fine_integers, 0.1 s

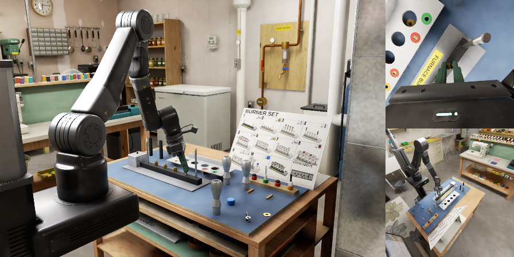R 521 29 72, 20 -22 -96, -75 -66 0, 14. Base. Camera -365 -853 524, 71 67 -22, 68 -73 -2
52068,2941,7220,27296,-12259,4112,1351,0,0,0

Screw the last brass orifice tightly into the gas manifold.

52104,2978,6613,27300,-12260,4116,976,2,0,0
